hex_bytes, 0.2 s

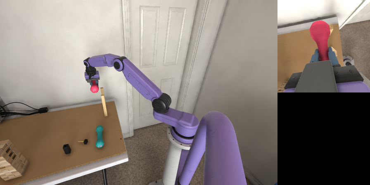R -349 400 810, -12 93 35, 95 0 32, 31. Camera 701, 0 50 86, 100 0 0

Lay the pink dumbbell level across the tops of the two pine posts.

8DF9628AD800800800C71
